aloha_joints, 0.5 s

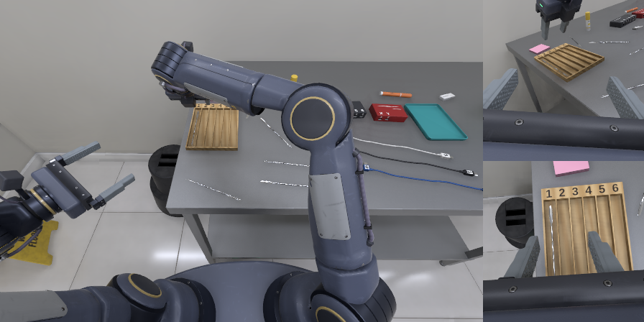R joints -32 54 21 57 119 -70 63, 604 110 128, 57 -4 -82, -6 -100 1, 60. L joints 53 -11 -2 132 72 79 30, 348 280 156, 77 -62 -15, -63 -74 -24, 110. Torso joints 435. Camera 46 -2 541, 60 -3 -80, -5 -100 0
[0.929, -0.196, -0.034, 2.306, 1.257, 1.379, 0.530, 1.00, -0.566, 0.937, 0.373, 0.999, 2.076, -1.224, 1.092, 0.54, 0.435]

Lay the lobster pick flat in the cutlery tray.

done
